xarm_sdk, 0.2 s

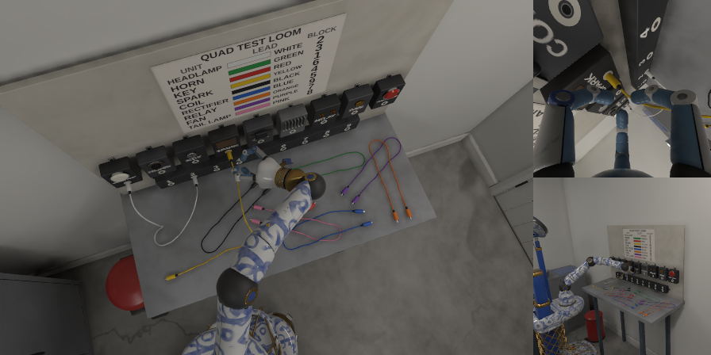R 654 -213 197, 63 65 -42, -77 50 -39, 27, tips 0 -21 132, 19 11 133, -19 11 133. Base. Camera 261 -171 1225, 30 -10 -95, -32 -95 0
arm.set_servo_cartesian([653.7, -212.6, 197.4, -137.5, 54.9, -86.2])
arm.set_gripper_position(160)
arm.move_thumb(0.0, -20.9, 132.5)
arm.move_index(18.7, 11.0, 132.7)
arm.move_middle(-18.7, 10.8, 132.8)
base.move(0.0, 0.0, 0.0)

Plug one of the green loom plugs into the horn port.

arm.set_servo_cartesian([648.7, -218.0, 201.7, -137.5, 55.0, -86.1])
arm.set_gripper_position(158)
arm.move_thumb(0.0, -20.6, 132.4)
arm.move_index(19.2, 11.1, 132.1)
arm.move_middle(-18.9, 11.2, 132.3)
base.move(0.1, 0.0, 0.0)
